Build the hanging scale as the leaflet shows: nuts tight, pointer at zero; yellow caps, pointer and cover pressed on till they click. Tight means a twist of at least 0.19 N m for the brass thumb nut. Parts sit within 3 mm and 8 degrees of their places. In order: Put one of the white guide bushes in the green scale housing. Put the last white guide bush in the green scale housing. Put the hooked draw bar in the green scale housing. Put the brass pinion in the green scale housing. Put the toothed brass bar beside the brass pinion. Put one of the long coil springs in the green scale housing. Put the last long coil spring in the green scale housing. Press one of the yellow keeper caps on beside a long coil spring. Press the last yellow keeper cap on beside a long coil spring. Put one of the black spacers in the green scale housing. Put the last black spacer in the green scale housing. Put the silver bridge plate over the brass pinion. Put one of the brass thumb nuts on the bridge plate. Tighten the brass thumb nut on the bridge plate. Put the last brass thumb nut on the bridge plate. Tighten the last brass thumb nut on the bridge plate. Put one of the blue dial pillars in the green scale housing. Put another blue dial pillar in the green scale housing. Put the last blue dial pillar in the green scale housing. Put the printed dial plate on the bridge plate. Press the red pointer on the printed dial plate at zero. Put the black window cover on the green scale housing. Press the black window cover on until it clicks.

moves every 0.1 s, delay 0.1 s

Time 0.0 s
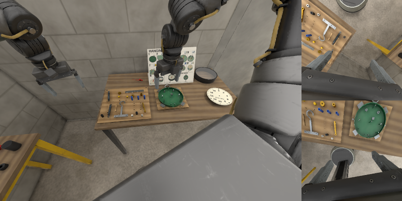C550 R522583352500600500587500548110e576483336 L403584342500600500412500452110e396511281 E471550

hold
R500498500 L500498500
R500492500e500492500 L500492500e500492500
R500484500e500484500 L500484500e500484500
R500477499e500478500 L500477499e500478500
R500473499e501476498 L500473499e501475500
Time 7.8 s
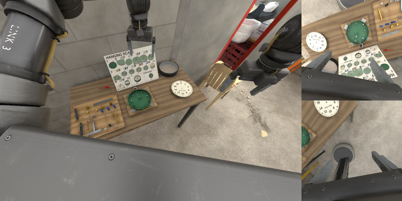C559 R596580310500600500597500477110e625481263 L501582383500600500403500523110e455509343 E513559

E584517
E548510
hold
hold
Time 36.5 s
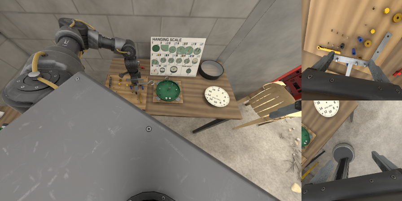C563 R616580273500600500582500443110e626480217 L474661372500600500490500599095e420563367 E534563

L522499502500520500500
L522499501500520500500
L523499499500520500500e523498506
L524499497500519499500e525496506
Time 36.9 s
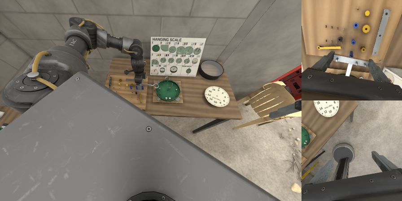C563 R616580273500600500582500443110e626480217 L483661373500600500518500598095e429564370 E534563

L525498496500519499500e525497505
L525498495500519499500e523501503
L525499494500520500500
L525500492500520500500
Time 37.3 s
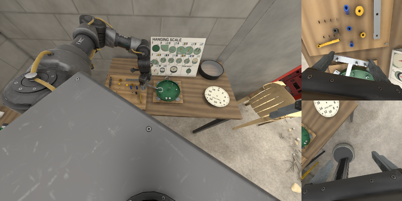C563 R616580273500600500582500443110e626480217 L493661372500600500544500590095e438563372 E534563

L525499492500519499500
L526499492500519499500
L525499492500519500500
L526499492500520500500
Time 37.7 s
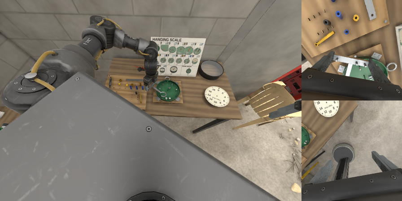C563 R616580273500600500582500443110e626480217 L503661369500600500567500575095e448564372 E534563

L526499492500520500500
L526499492500520499500
L525499492500519499500
L525499492500519500500
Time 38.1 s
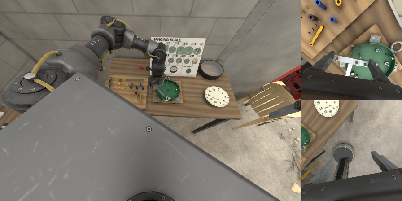C563 R616580273500600500582500443110e626480217 L513661365500600500585500553095e459564372 E534563

L526499492500520500500
L527499492500520500500e528494496
L526499492500519500500
L526499492500519500500
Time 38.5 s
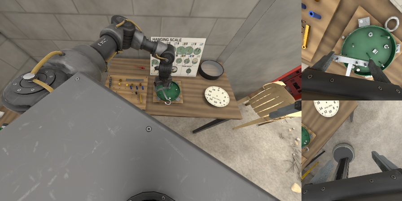C563 R616580273500600500582500443110e626480217 L524661362500600500596500528095e470563371 E534563

L524500492499518499500
L515500495499512499500
L506499498500505500500
L500499500
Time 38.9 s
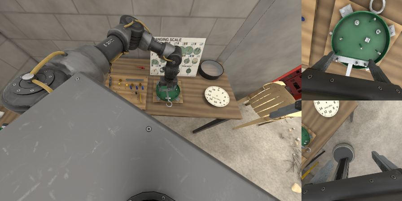C563 R616580273500600500582500443110e625480217 L532661360500600500600500507095e479562368 E534563

hold
hold
hold
L509503497499507500500
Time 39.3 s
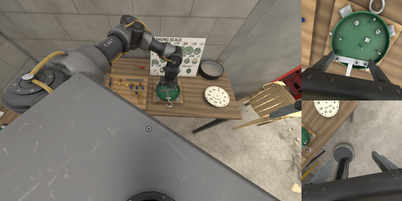C563 R616580273500600500582500443110e626480217 L532661360500600500600500507095e480562368 E534563

L517508495499513500500
L515514495500512500500
L507516498
L501513499
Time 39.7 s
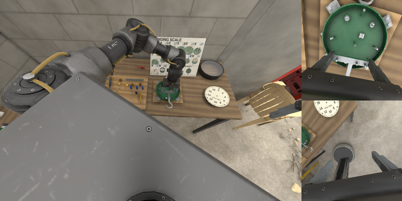C563 R616580273500600500582500443110e626480217 L537665359500600500600500494095e485564366 E534563

L499509500
L499507500
L500506500
L500504499
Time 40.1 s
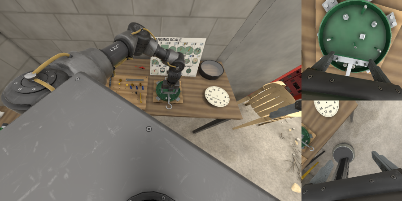C563 R616579273500600500582500443110e626480217 L537669358500600500600500494095e486567365 E534563

L500501499
hold
hold
hold
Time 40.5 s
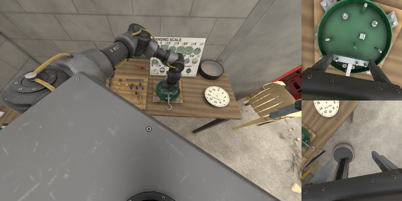C563 R616580273500600500582500443110e626480217 L537670358500600500600500494095e486568365 E534563

hold
L500501500
L500502500
L499503500
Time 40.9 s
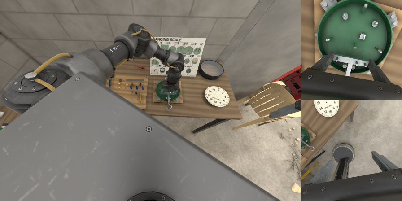C563 R616580273500600500582500443110e626480217 L537670359500600500600500494095e486568365 E534563

L499503500
L499503500
L500504500
L500506500
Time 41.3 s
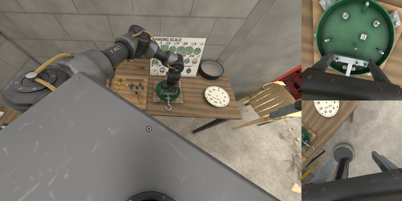C563 R616580273500600500582500443110e626480217 L537672359500600500600500494095e486569364 E534563

L500509499
L500509499
L500508500
L500505500
